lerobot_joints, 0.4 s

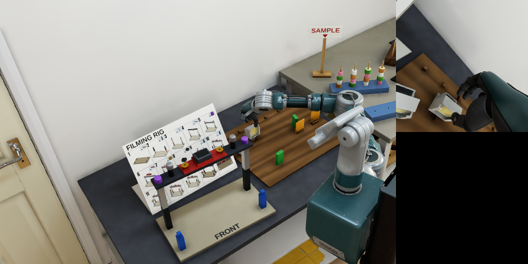R joints 88 56 -87 90 52 -73 48, 650 -326 868, 0 -21 -98, 97 -22 4, 34, tips 15 23 124, 24 71 125, 6 72 125, -10 40 66, -21 39 60. Torso joints 555. Base. Camera -286 852 2085, 57 -52 -64, -73 -67 -11
{"j1.pos": 88.0, "j2.pos": 56.0, "j3.pos": -86.5, "j4.pos": 90.2, "j5.pos": 51.6, "j6.pos": -73.1, "j7.pos": 48.1, "grip.pos": 35, "thumb_x.pos": 14.9, "thumb_y.pos": 22.5, "thumb_z.pos": 124.4, "index_x.pos": 23.8, "index_y.pos": 71.3, "index_z.pos": 125.3, "middle_x.pos": 5.9, "middle_y.pos": 71.6, "middle_z.pos": 125.3, "ring_x.pos": -10.1, "ring_y.pos": 40.2, "ring_z.pos": 65.9, "little_x.pos": -21.1, "little_y.pos": 39.1, "little_z.pos": 59.5, "t1.pos": 555.2, "forward.pos": 0.0, "left.pos": 0.0, "turn_left.pos": 0.0}

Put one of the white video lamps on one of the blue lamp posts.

{"j1.pos": 87.7, "j2.pos": 56.1, "j3.pos": -86.5, "j4.pos": 90.3, "j5.pos": 51.4, "j6.pos": -72.8, "j7.pos": 48.3, "grip.pos": 35, "thumb_x.pos": 15.0, "thumb_y.pos": 22.7, "thumb_z.pos": 124.4, "index_x.pos": 24.0, "index_y.pos": 71.1, "index_z.pos": 125.3, "middle_x.pos": 5.9, "middle_y.pos": 71.0, "middle_z.pos": 125.3, "ring_x.pos": -10.3, "ring_y.pos": 40.6, "ring_z.pos": 65.2, "little_x.pos": -21.2, "little_y.pos": 39.1, "little_z.pos": 59.4, "t1.pos": 555.1, "forward.pos": 0.0, "left.pos": 0.0, "turn_left.pos": 0.0}
